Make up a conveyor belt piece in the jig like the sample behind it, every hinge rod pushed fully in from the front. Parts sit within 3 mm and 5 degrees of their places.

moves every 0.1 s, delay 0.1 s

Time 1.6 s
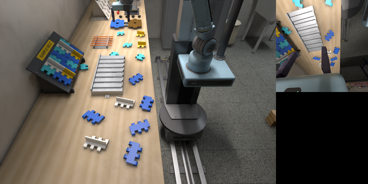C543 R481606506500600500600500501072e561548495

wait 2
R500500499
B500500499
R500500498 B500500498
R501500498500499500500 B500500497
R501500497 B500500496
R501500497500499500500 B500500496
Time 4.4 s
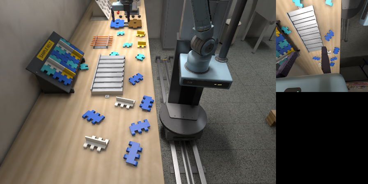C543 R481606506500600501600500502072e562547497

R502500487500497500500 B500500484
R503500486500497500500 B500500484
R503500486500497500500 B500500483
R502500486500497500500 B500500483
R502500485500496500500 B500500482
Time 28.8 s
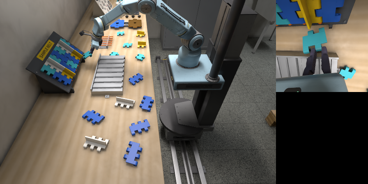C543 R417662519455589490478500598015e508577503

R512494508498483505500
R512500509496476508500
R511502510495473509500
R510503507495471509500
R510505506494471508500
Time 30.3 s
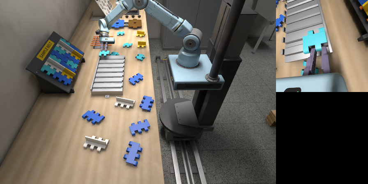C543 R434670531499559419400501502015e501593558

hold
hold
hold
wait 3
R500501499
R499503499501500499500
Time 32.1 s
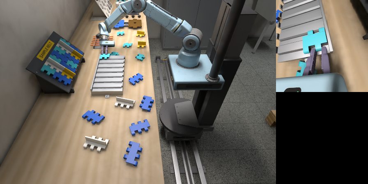C543 R434676530499559420400502502015e499597558

R500504500
hold
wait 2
R500501500
R500503500
hold
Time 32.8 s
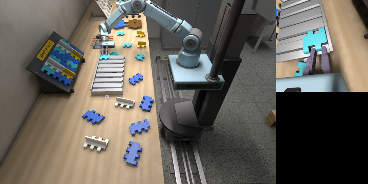C543 R434677530499559419400502502015e498598558

R500500500
hold
hold
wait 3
R500500500500500500510
R500500500500500500507
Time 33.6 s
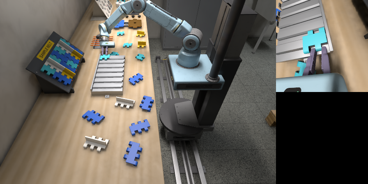C543 R434677530499559419400502502015e498597558

hold
hold
hold
R499499501
R499498503
R500494505
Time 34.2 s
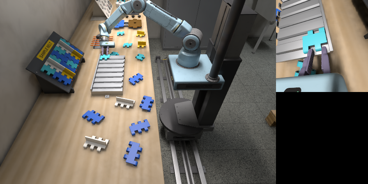C543 R434676531499559419400502502022e498598558

R500490505
R500485503
R500480501
R500472500
R500468500
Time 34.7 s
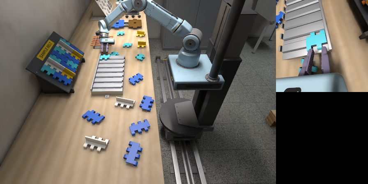C543 R434668532499559419400502502022e501592558

R500474500
R500484500
R500492500
hold
hold
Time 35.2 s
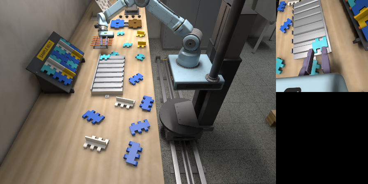C543 R434658532499559420400502502022e504588557

hold
B500503500
B500511500
B500524500
B500536500
B500546499
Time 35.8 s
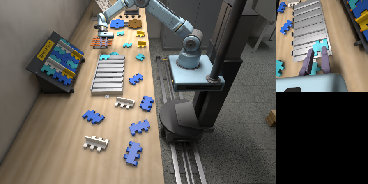C543 R434659526499559419400502502022e504588547

B500553499
B499558500
B499561500
B500561499
B500559499
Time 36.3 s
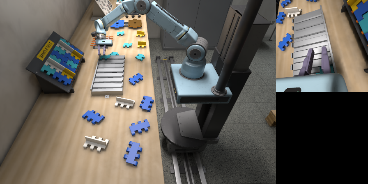C543 R434659495499559419400502502022e504588516

B500552500
B500545500
B500535500
B500523500
B500511500
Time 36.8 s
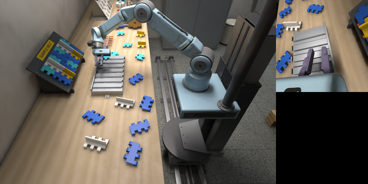C543 R434659471499559420400502502022e504588494

hold
hold
hold
hold
R500502488503497500540
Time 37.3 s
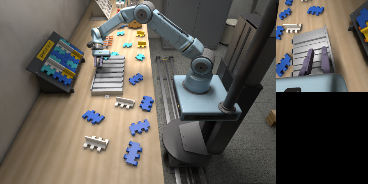C543 R434659469499559419400502502022e504588493

R501505474506493500540
R501508457511488501540
R502510449515484502540
R502510442518480503500
R501511443520478505500
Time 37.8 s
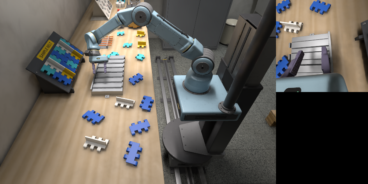C543 R435662450513573433402501482066e500587475

R501511445521478507500
R501511445521477509500
R500511445519476511500
R498510444518476513500
R498509444517478514500
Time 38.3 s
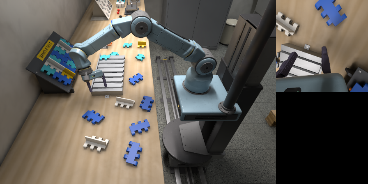C543 R435669420520594473419500441071e499588445

R498509444514479514500
R498511446511482513500
R498512453509486511500
R498512468505491507500
R499512484502496503500
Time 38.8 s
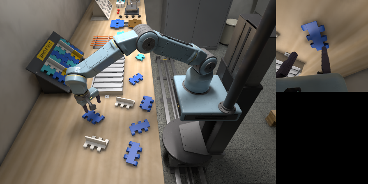C543 R434674392502600499443500418071e503593422

R499507495
hold
hold
hold
hold
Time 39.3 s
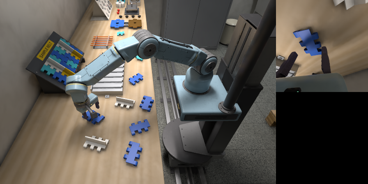C543 R434677389500600500445500417071e503595421

R500506500
R500512501
R501517501
R501518501500499500500
R500515500
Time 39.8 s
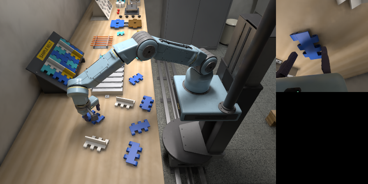C543 R434683390500600500445500416071e501597421

R500510500
R500504500
hold
hold
R500500500
R500500500500500500489
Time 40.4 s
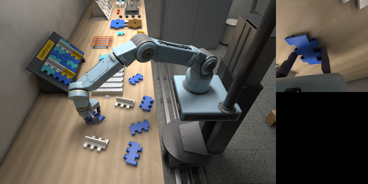C543 R434686390500600500445500416071e501599421

hold
hold
hold
hold
R500500500500500500494
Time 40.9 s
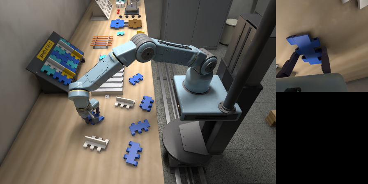C543 R434686390500600500445500416065e501599421

hold
hold
R500487500
R501473503
R504463517500498500500
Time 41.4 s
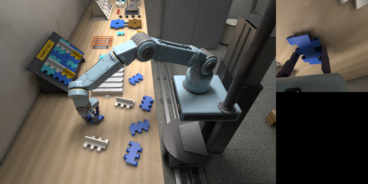C543 R434680390500600500446500416065e502595421

R506464532500496500500
R508473547500494500500
R511489554500493500500
R511498559500493500500
R512498560500492500500
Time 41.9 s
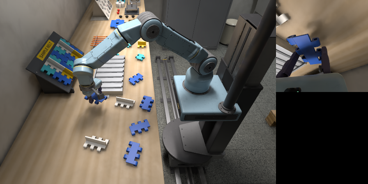C543 R439669415500600499455499411065e508579437

R512499559501492500500
R511499559501492500500
R511499559501491499500
R512499559500491499500e507489538
R512500559500491500500
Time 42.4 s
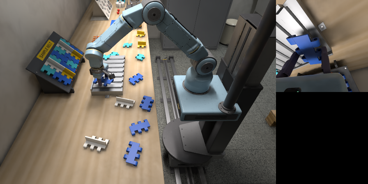C543 R445669447500600500471500404065e512570456

R511500559500491500500
R511499558501491500500
R512499560501491500500
R512499560500491500500
R512499560500492500500
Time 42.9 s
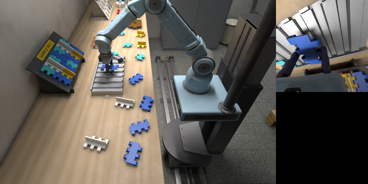C543 R452668480500600500488500401065e516567475

R511499559501493500500
R511499559501493500500
R511501555500494500500
R510502550500495500500
R507505534500497500500
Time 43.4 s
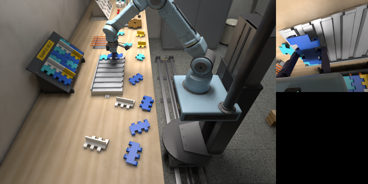C543 R458669510500600500500500400065e521569491

R503508519
R501506508501499500500
R500502502
hold
hold
